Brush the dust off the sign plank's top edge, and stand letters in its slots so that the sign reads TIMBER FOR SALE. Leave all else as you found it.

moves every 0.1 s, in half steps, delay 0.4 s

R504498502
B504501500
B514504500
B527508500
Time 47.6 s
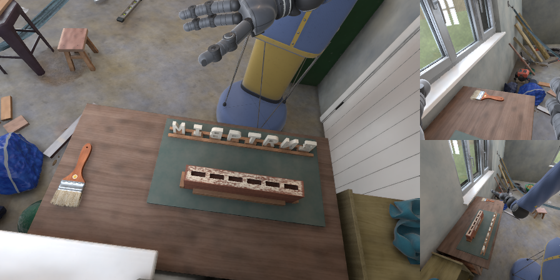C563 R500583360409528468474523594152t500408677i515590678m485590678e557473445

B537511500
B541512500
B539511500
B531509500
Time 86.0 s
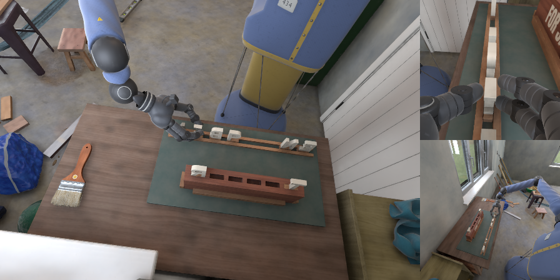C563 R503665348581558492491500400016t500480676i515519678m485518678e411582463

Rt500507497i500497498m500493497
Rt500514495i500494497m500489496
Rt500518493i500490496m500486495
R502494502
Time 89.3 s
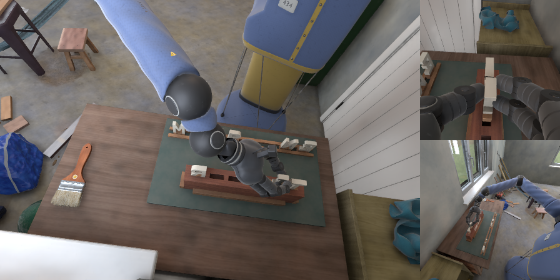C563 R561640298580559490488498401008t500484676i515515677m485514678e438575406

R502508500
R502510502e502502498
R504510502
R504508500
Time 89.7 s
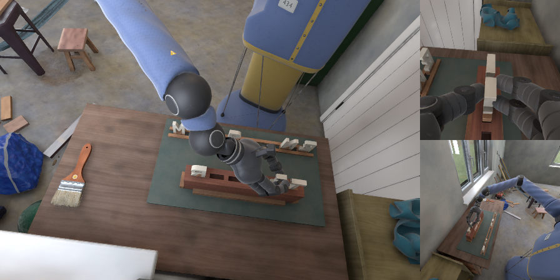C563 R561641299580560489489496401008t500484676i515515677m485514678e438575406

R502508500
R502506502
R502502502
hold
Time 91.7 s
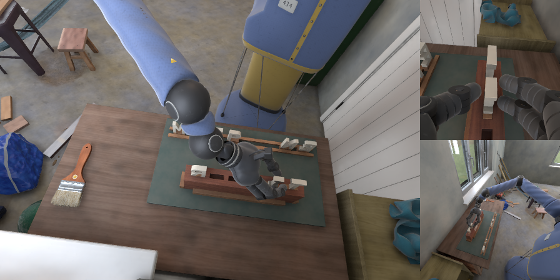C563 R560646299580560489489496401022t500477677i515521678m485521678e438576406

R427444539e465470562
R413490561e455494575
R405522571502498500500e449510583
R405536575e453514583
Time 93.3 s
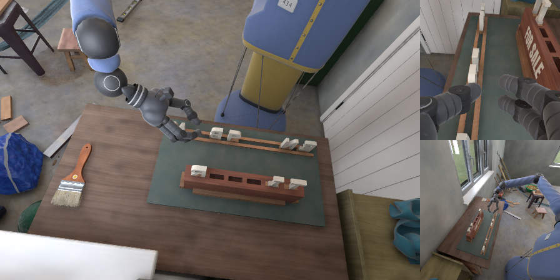C563 R501648340580560491490499401022t500477677i515521678m485522678e412573461

hold
hold
R504508502
R506520502502500500500
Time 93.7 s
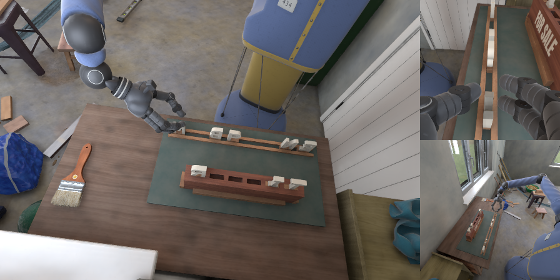C563 R488654350580560492490499400022t500477677i515521678m485522678e411573470

R506534500
R504540500
R502536502
R502526502t500504500i500497500m500496500
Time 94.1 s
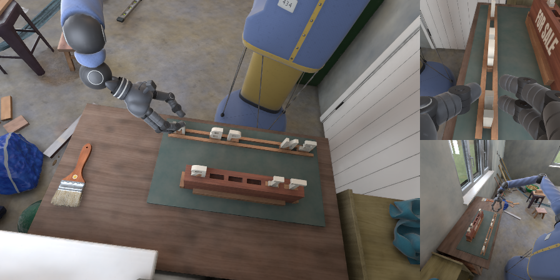C563 R488655350579560492490499400022t500477677i515521678m485522678e411573469

R502512500t500505500i500496500m500495500
Rt500505500
Rt500505500i500496500m500495500
Rt500505500i500496500m500495500
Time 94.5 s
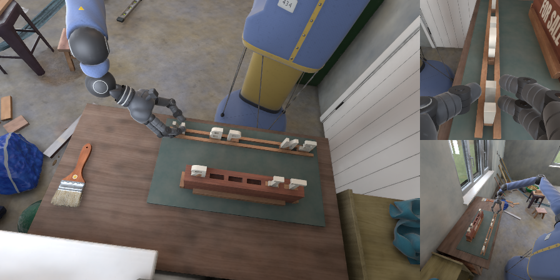C563 R488663350580560493490501400022t500477677i515521678m485522678e411577467

Rt500501500i500496500m500499500
Rt500503498i500498499m500498499
Rt500509496i500494498m500493497
Rt500515493i500491496m500489495
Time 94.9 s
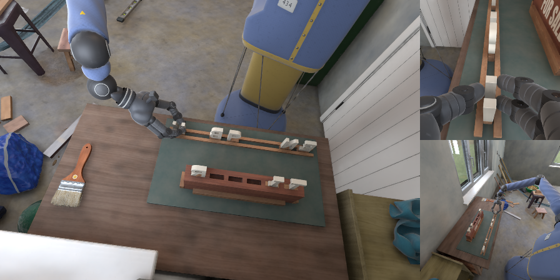C563 R488665350580560493490500400013t500482677i515518678m485517678e411578467

Rt500516493i500490496m500488495
R504492502i500489496
R504476502e502484502
R502452498t500514494
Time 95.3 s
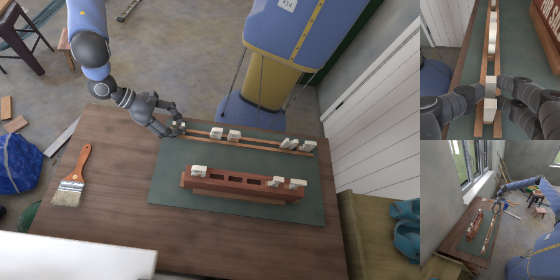C563 R488665350579560492490500400010t500483676i515516678m485516678e411578467

R504418492
R510396484
R530396466e510466476
R557410449e513472454
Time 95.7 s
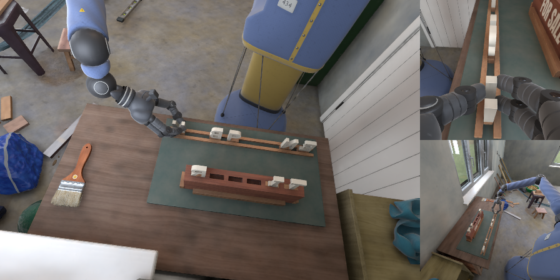C563 R488662350579560492490500400008t500484676i515516678m485516678e411577467

R583442435e513488436
R597472429498500498500e517502424
R603490429498502498500e519506422
R605492429
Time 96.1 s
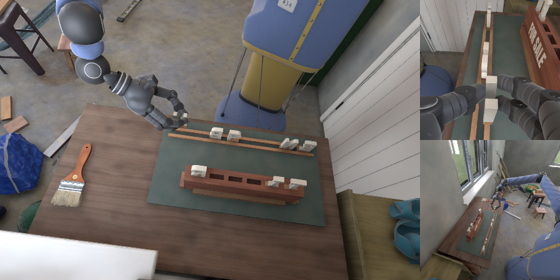C563 R492643345579561492490500400008t500484676i515516678m485516678e412570467

R605492429
R605494427496502500500e531512412
R605496425e535512410
R601496425e539514411
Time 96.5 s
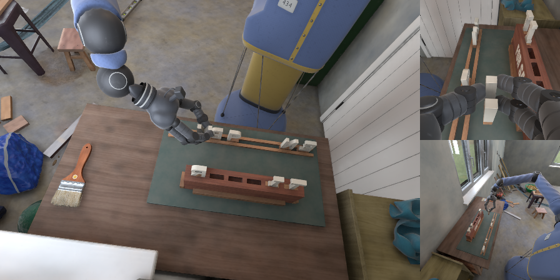C563 R512637330579560492490500400008t500484676i515516678m485516678e416567451

R593502421e545514409
R581508423e547512415
R557516443
R530522466498504500500
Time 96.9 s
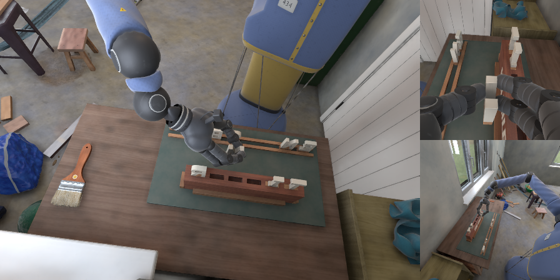C563 R533636314579561492490499400008t500484676i515516678m485516678e424569431

R512518488
R504506498
hold
hold
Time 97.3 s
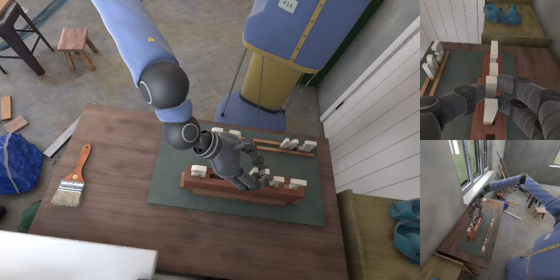C563 R548638301579561491490499401008t500484676i515516678m485516678e434570413

hold
R500500502498500498500
R496500504496502498500
R498504504
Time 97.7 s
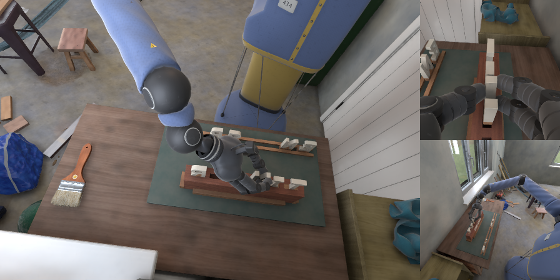C563 R549640300579560490489499401008t500484676i515516678m485516678e434572412

R502508502
R504510502
R502510500
R502510502
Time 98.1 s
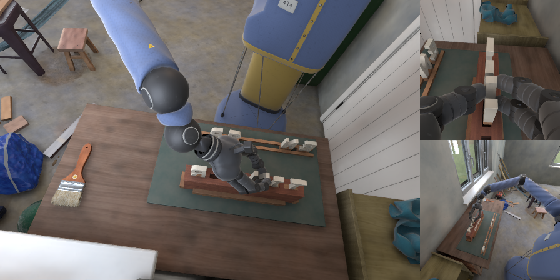C563 R548640300580559488488497401008t500484676i515516678m485516678e433573413

R502510502
R502508502i500488495
R504508500
R504506500
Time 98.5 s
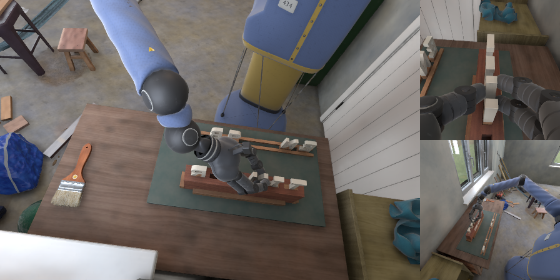C563 R548643300580559488488497401008t500484676i515516678m485515678e433575413

hold
hold
R502498502
hold
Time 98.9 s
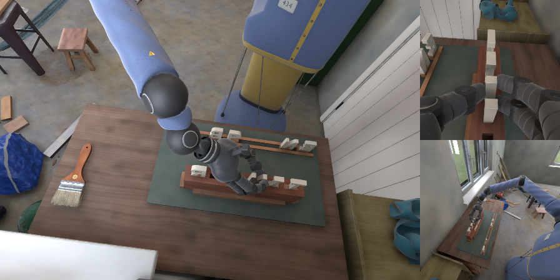C563 R548645300580559488488497401008t500484676i515516678m485515678e433576413

hold
Rt500510496i500491497m500491497
Rt500503499i500497499m500497499
Rt500499500i500501500m500501500
Rt500498500i500502500m500502500
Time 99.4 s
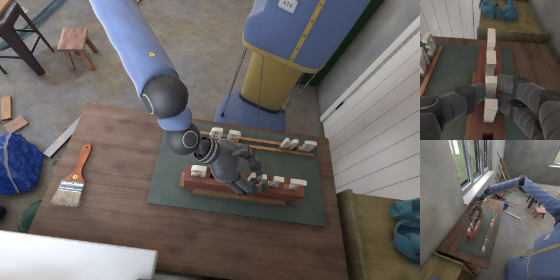C563 R548646300580559488488497401008t500484676i515516677m485515678e433576413

Rt500497500i500503500m500503500
Rt500497500i500504500m500504500
Rt500497500
Rt500497500i500502500
Ri500501500
Rt500498500
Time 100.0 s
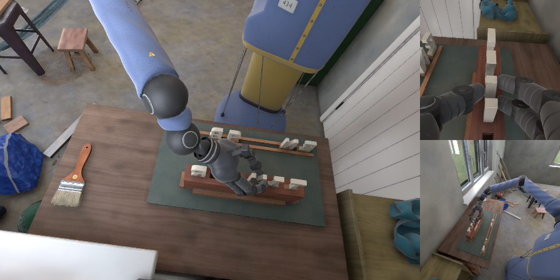C563 R548646300580559488488497401014t500481676i515518678m485518678e433576413

R502494500
R500478500e500488502
R494458502e498478508
R484428510e494464520
R476416524e488460534
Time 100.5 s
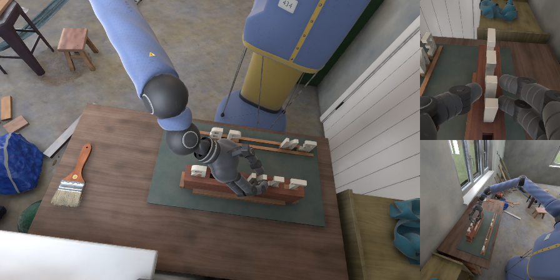C563 R548646300580559488488497401021t500478676i515521678m485521678e433576413

R463452553502498500500
R455506583
R451542597
R453554597502498500500e455524583
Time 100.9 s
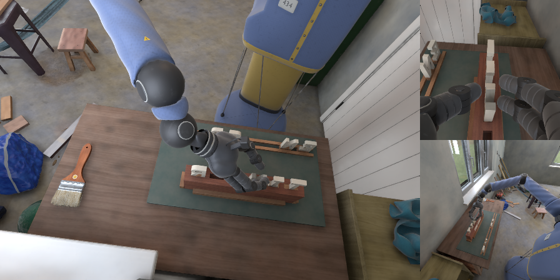C563 R545635301580559488487497401021t500477676i515521678m485521678e432572415

R455556597502496500500e463520579
R457556595502496500500e465526580
R457556593504496500500e465528580
R459552587e471524576
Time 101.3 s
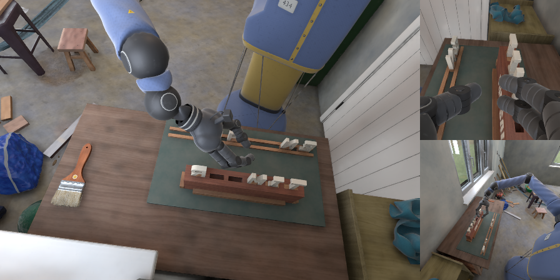C563 R535637318580559489488497401021t500477676i515521678m485521678e424571430

R469540570e481516560
R481526548e491510538
R494510522
hold
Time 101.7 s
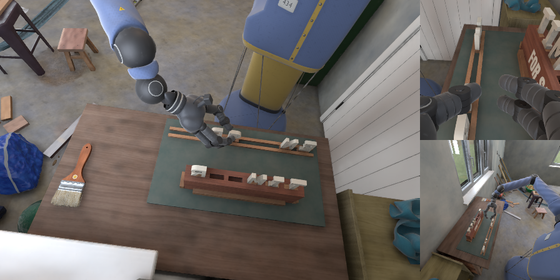C563 R525649338580559491490499401021t500477676i515521678m485521678e416576448

R502498500
hold
hold
hold
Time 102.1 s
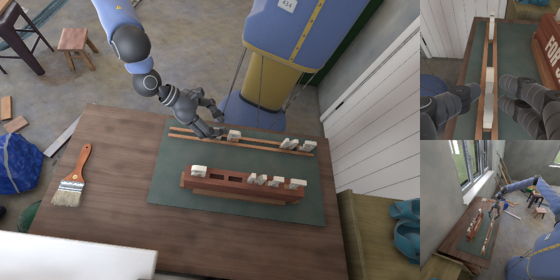C563 R521654347580559492490499400021t500477676i515521678m485521678e412579458

R504518500
R504538500
R504548502
R502544502
R502526502500500500500
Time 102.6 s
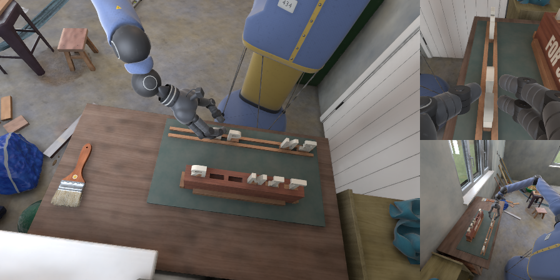C563 R521654347580559492490500400021t500477676i515521678m485521678e413578458

hold
R504498500
Rt500504500i500496500m500496500e500492498
Ri500495500m500495500
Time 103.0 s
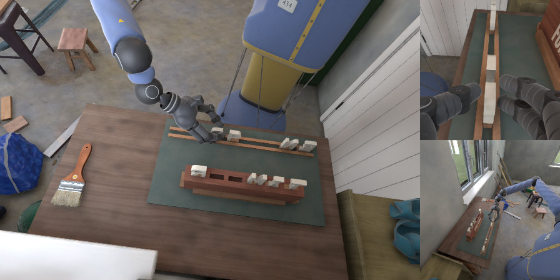C563 R521664346580559492490500400021t500477676i515521678m485521678e413583456

Rt500504500m500495500
R502498502t500504500i500495500m500495500
Rt500504500i500495500m500495500
Rt500499500i500495500m500498500
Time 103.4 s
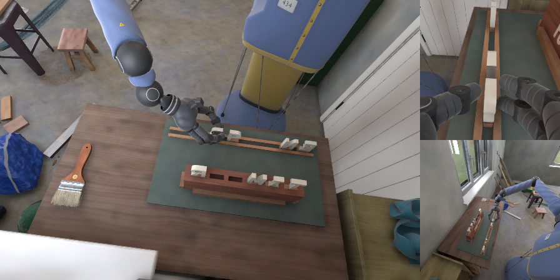C563 R522665346580559492490500400020t500478676i515521678m485521678e413583455

Rt500503499i500498499m500497499
Rt500509496i500494497m500493497
Rt500516493i500491495m500489495
Rt500516493m500489495
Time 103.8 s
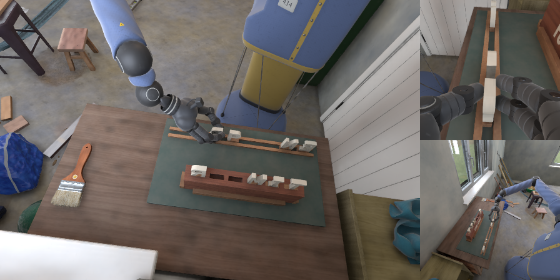C563 R521665346580559492490500400012t500482677i515516678m485516678e413582455

R502494500i500490496m500488495
R502480500
R502458500
R502428492
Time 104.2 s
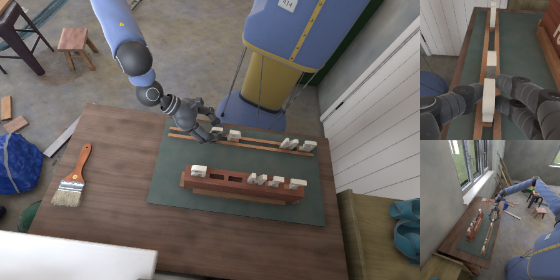C563 R521665346580559492490500400009t500482676i515514678m485514678e413582455

R504406480
R513402458e512462474
R521412436e519460452
R529436414500500500500e525474428
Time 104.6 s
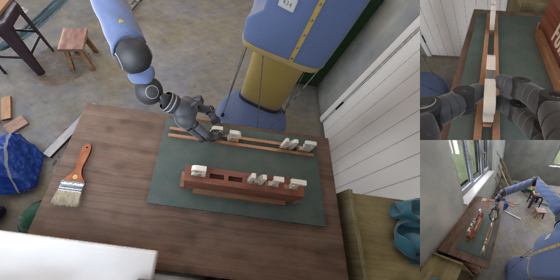C563 R521661346580559492490500400009t500483676i515514677m485514678e413581456

R535460400498502500500e531486414
R537478393e537490407
R537486393e539498407
R535496398e541504411
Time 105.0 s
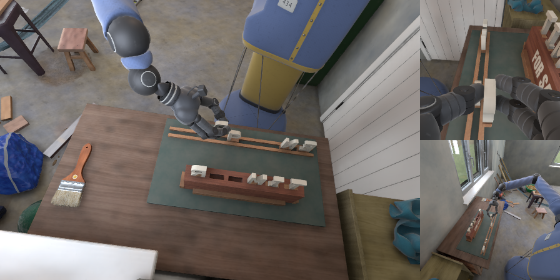C563 R523642338580559492490500400008t500483676i515514677m485514678e415573451

R531504408e541506419
R523514434498504500500e529512444
R514522464
R504516490498502500500
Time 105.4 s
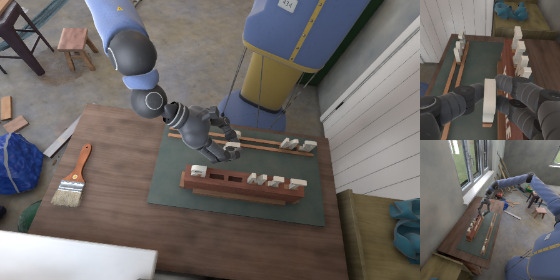C563 R530636316580559492490499400008t500483676i515514677m485514678e423570431

R502506500
hold
hold
R502498500
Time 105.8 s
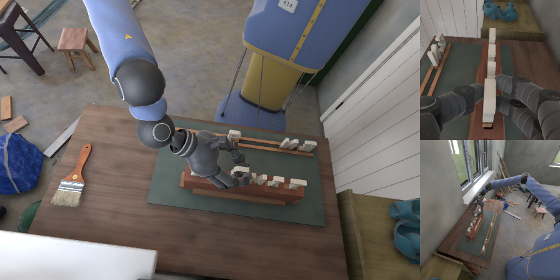C563 R535639301580559491489499401008t500483676i515514677m485514678e430571418

hold
R502498500498502500500
R502502500
R502506502
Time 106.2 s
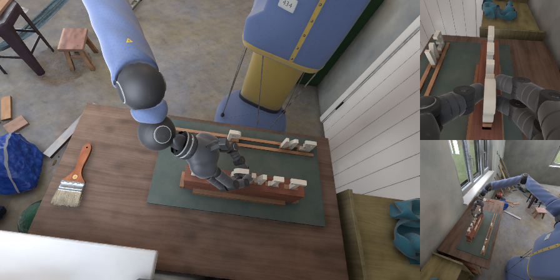C563 R535640301580559490489499401008t500483676i515514677m485514678e430572418

R502510502
R502510500
R502510500
R504508502
R504508502
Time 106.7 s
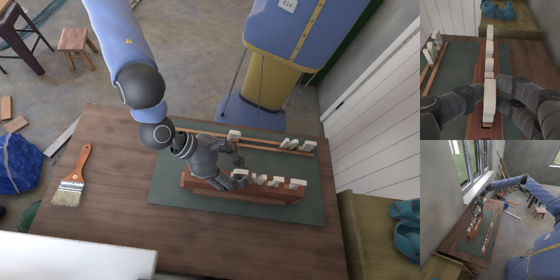C563 R535641301580559489488498401008t500483676i515514677m485514678e430573419

R502510500
R502508500
hold
hold
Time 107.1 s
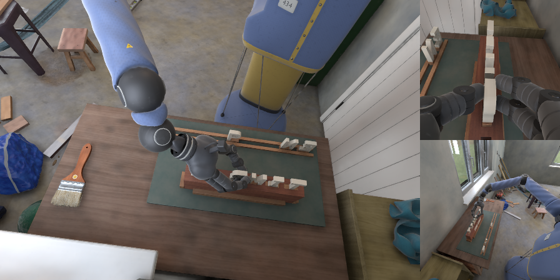C563 R535643301580559489488498401008t500483676i515514678m485514678e430574418

Rt500511496i500492497m500491497
Rt500504499i500497499m500497499
Rt500499500i500501500m500501500
Rt500498500i500502500m500502500
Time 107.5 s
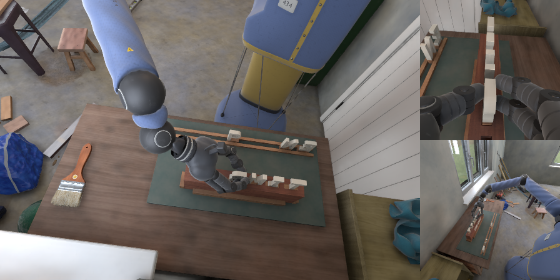C563 R535645301580559489488498401008t500483676i515514678m485514678e430575418

Rt500497500i500503500m500503500
Rt500497500i500504500m500503500
Ri500503500m500503500
Ri500503500m500504500
Rt500499500i500502500
Rt500499500i500502500
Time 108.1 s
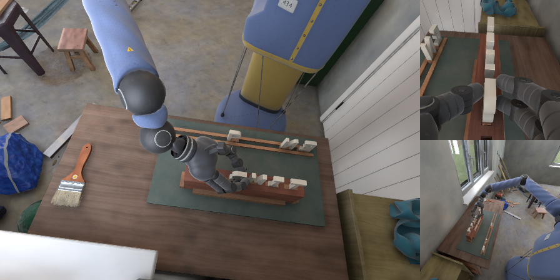C563 R535645301580559489488498401014t500480676i515517678m485517678e430575418

R504494502
R506480502
R512460500
R522430502e508468498
R538416509t500499500e510462498
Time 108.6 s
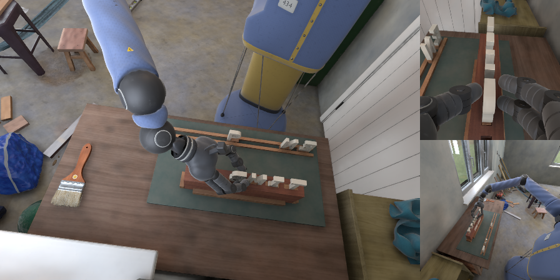C563 R535645301580559489488498401020t500478676i515521678m485521678e430575418

R564442525e506482498
R587488543502498498500e500510496
R599520553
R599534555
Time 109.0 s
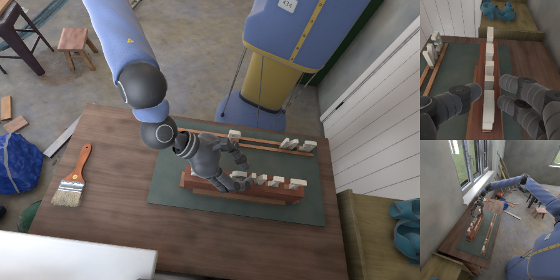C563 R537638301580559489488498401021t500478676i515521678m485521678e430572418

R597538557500500496500
R597538557e502536486
R595540557500498498500
R597538555500498498500
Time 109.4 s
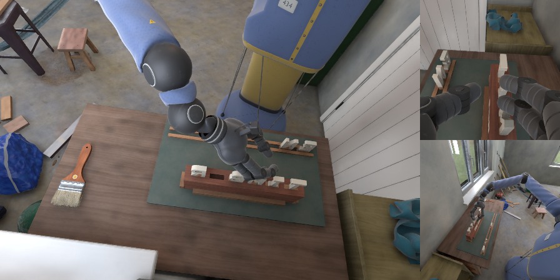C563 R553633309580559490489499401022t500477676i515521678m485521678e431570417

R597540555500498496500e512542472
R595538555e520536468
R593536555e520536466
R589534551500500498500e524536464
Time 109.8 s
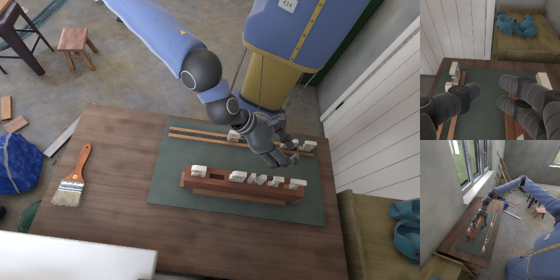C563 R573641321581558491489499401022t500477676i515521678m485521678e432577414

R569526539
R546518527500498498500
R522510514
hold
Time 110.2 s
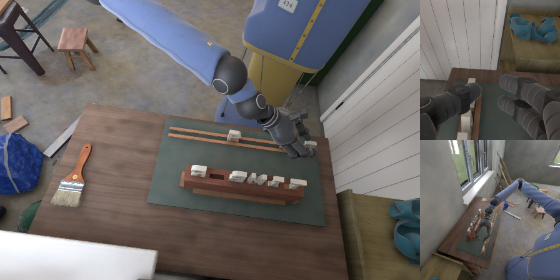C563 R593650332582556491490499400022t500477676i515521678m485521678e436585406

hold
hold
R502508500502500500500
R502522500
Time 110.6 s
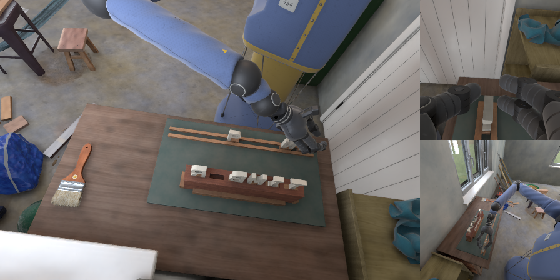C563 R603654338583555492491499400022t500477676i515521678m485521678e440589402

R502536500
R502542500e498526498
R502538500e500518498
R502526500t500503500i500496500m500496500
